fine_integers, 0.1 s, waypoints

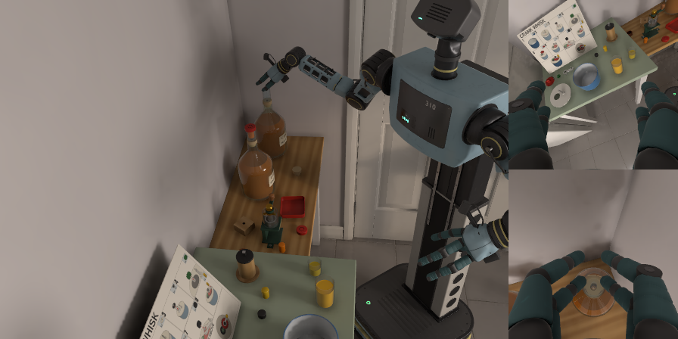R 215 -799 357, 40 -61 -68, -83 -55 0, 19, tips 19 -18 131, 19 17 131, -19 17 131, -19 -17 131. L 401 355 505, 58 -53 -62, -81 -47 -35, 112, tips 19 66 131, 19 -66 131, -19 -66 131, -19 66 131. Base. Camera 1002 797 1364, -31 -71 -64, -87 47 -11
21467,-79917,35708,22748,-12153,9833,1866,1857,-1766,13095,1857,1720,13117,-1857,1700,13092,-1857,-1708,13088,40056,35491,50511,22437,-15528,13050,11170,1857,6612,13103,1857,-6615,13100,-1857,-6616,13100,-1857,6615,13100,0,0,0

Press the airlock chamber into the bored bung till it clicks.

21556,-80197,34366,22663,-12163,9950,1917,1857,-1822,13036,1857,1757,13127,-1857,1771,13137,-1857,-1762,13117,40143,35434,50492,22441,-15536,13048,11170,1857,6612,13103,1857,-6616,13100,-1857,-6616,13100,-1857,6616,13100,-1,15,3
